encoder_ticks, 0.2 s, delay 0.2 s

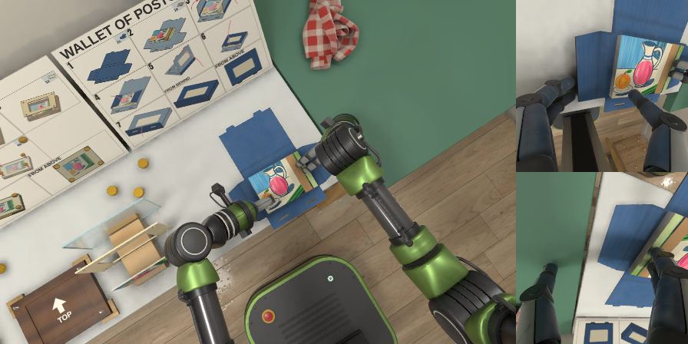R joints -5 0 92 -33 -73 -98, 525 -220 25, 17 13 -98, -38 92 6, 126, tips 0 -75 145, 12 75 146, -12 74 147. L joints -11 0 87 59 -78 91, 464 7 35, 5 -34 -94, -1 -94 34, 77, tips 0 47 146, 12 -46 146, -12 -46 147. Torso joints 705. Base. Camera 386 35 944, 17 -9 -98, -50 -87 0
1986,2050,3093,1669,1219,937,126,0,-75,145,12,75,146,-12,74,147,1924,2051,3043,2725,1165,3086,77,0,47,146,12,-46,146,-12,-46,147,705,0,0,2048

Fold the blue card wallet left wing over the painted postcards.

1972,2046,3080,1635,1228,965,118,0,-76,145,12,53,152,-12,74,147,1852,2070,3031,2694,1221,3136,77,0,48,146,12,-47,146,-12,-46,147,705,0,0,2048
